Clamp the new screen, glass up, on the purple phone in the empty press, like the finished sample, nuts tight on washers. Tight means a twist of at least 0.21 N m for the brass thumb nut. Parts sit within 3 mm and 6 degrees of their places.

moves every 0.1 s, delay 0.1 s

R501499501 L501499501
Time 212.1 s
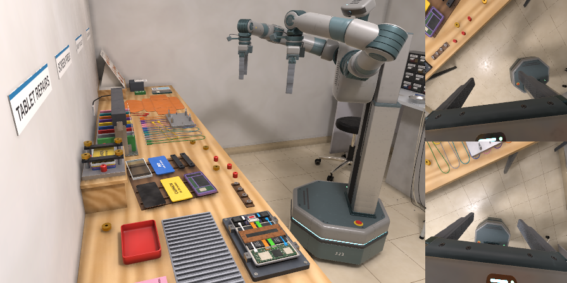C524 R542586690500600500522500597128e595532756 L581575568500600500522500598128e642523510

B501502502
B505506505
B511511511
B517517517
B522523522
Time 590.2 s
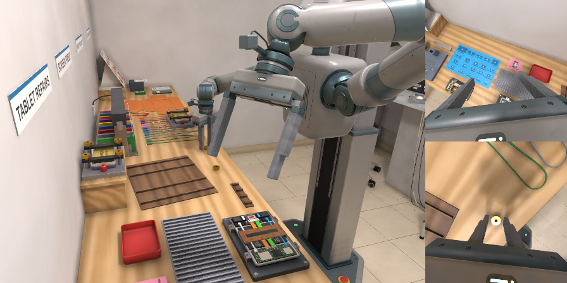C524 R493651584500600501567499574042e502594668 L516567375469588464424500565128e622503395

R501500500499500500478
hold
hold
hold
R501498501
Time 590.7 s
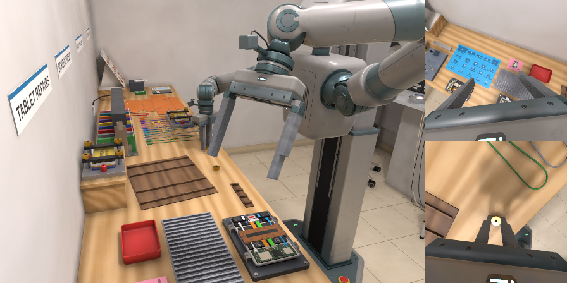C524 R493651584500600500567500574026e502594668 L516567375469588464424500565128e622503395

R501493501
R500484501500500500490
R499470503
R496458508500499500500
R490451520
R484451533500498500500
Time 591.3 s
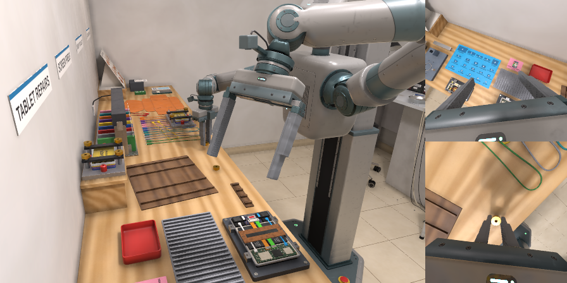C524 R493646585500600500567500574026e501591668 L516567375469588464424500565128e622503395

R477458547500497500500
R472469557500497500500
R469480563500497500500
R468489566501497500500
R467494567501497501500
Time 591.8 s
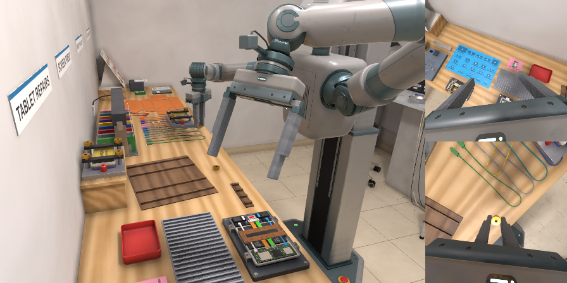C524 R483629602501600499564500577026e510578681 L516567375469588464424500565128e622503395

R466497567501497501500
R466499567500497501500
R466499567500497501500
R466499567501497501500
R467499568501497501500
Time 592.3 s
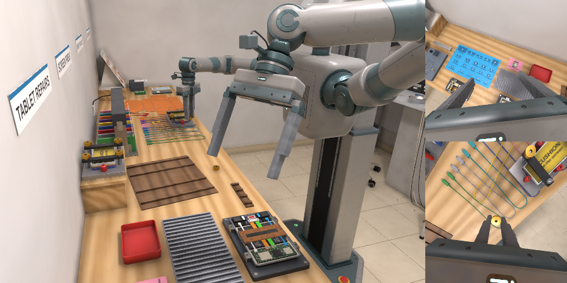C524 R469628628501600499561500579026e524570692 L516567375469588464424500565128e622503395

R466499567501497501500
R467499567
R467499567501497501500
R467499567501497501500
R466499567501497501500e491501496
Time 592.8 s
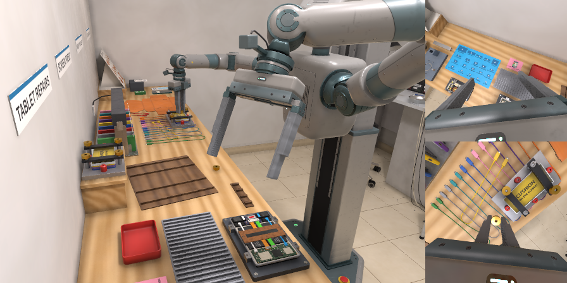C524 R457628652501600499558500581026e530566696 L516567375469588464424500565128e622503395

R466499566501497500500e487503493
R467499564501497500500
R470500560
R473501553501498501500
R477504546501498501500
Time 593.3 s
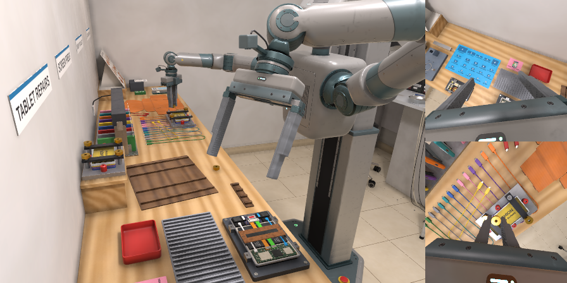C524 R443628678501600499555500584026e525567693 L516567375469588464424500565128e622503395

R482509534
R488514524
R493516513502499501500
R497514506
R499509502501499500500
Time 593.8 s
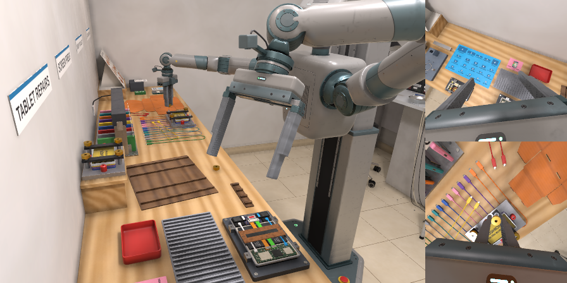C524 R435632694500600499553500585026e519570689 L516567375469588464424500565128e622503395

R500504500
R500501499
hold
hold
hold
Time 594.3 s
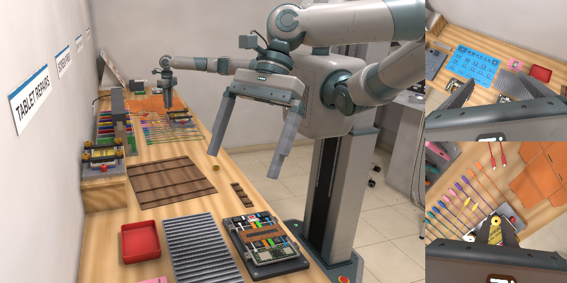C524 R434635694500600500552500585026e519571689 L516567375469588464424500565128e622503395

hold
hold
R501498499
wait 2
R502499499
R502501499
R502504500
R501505500
R501506500
R501506499
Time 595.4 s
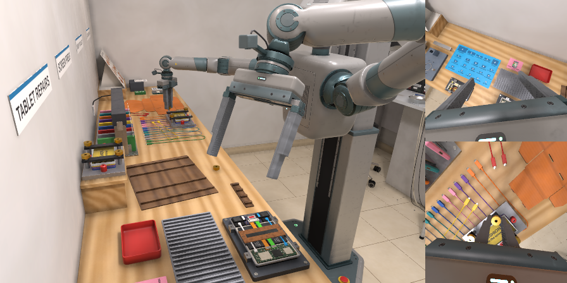C524 R434636694500600500552500585026e519571689 L516567375469588464424500565128e622503395

R501505499
hold
hold
hold
R501500500500512501500
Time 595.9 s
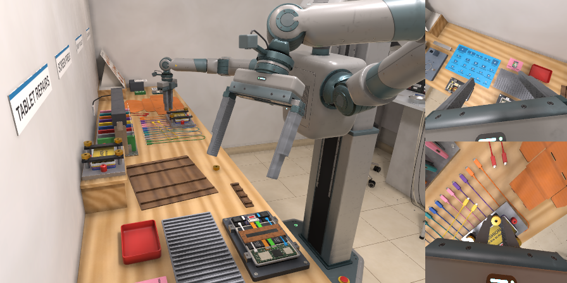C524 R434638694500600500552500585026e519572689 L516567375469588464424500565128e622503395

R501500500500526501500
R501500500500543501500
R501500499500557500500
R501500499500566500500
R501500499500570500500
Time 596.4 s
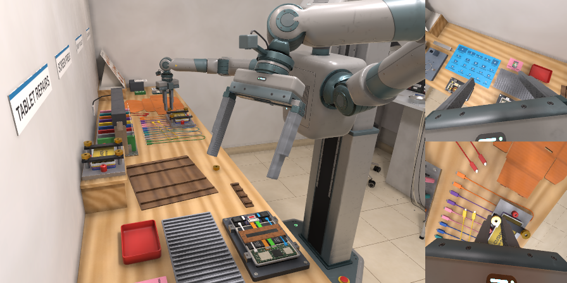C524 R434638694500600500585500553026e519572689 L516567375469588464424500565128e622503395

R501500499500571501500
R501500499500571501500
R501500499500572501500
R500500499500572501500
R500500499500572501500
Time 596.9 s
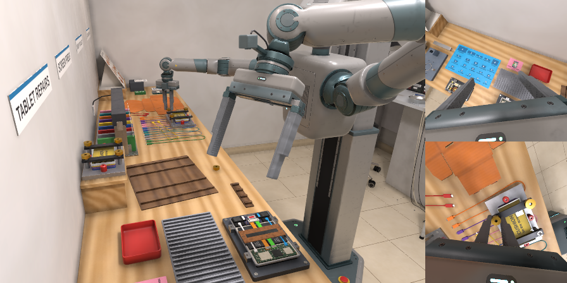C524 R434638694500600500595500469026e519573689 L516567375469588464424500565128e622503395

R500500500500572501500
R500500500500572501500
R500500500500569501500
R500500500500557501500
R500500500500543500500
